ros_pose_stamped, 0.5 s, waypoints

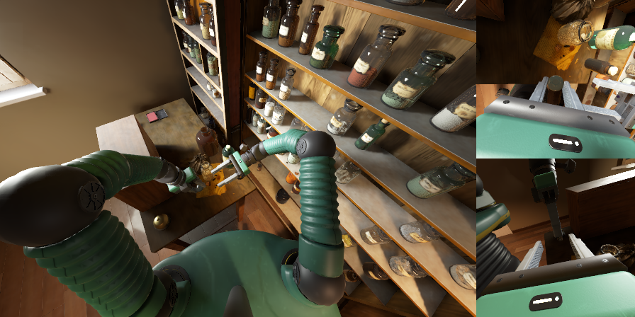R 445 48 195, -33 89 -30, 94 35 0, 64. L 419 138 168, 12 -32 -94, 35 -87 34, 36. Base. Camera 104 -8 848, 56 -6 -83, -11 -99 0
right_pose: {position: {x: 0.4447, y: 0.0483, z: 0.1952}, orientation: {x: -0.461, y: -0.663, z: -0.338, w: 0.483}}
right_gripper: {position: 0.0640}
left_pose: {position: {x: 0.4194, y: 0.1377, z: 0.1681}, orientation: {x: 0.967, y: 0.187, z: 0.031, w: 0.171}}
left_gripper: {position: 0.0360}
base: {forward: 0.0000, left: 0.0000, turn_left: 0.000}

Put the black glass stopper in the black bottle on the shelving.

right_pose: {position: {x: 0.4383, y: 0.0677, z: 0.1868}, orientation: {x: -0.462, y: -0.663, z: -0.338, w: 0.482}}
left_pose: {position: {x: 0.4201, y: 0.1221, z: 0.1739}, orientation: {x: 0.966, y: 0.171, z: 0.034, w: 0.191}}
left_gripper: {position: 0.0237}
base: {forward: -0.0001, left: -0.0001, turn_left: 0.000}
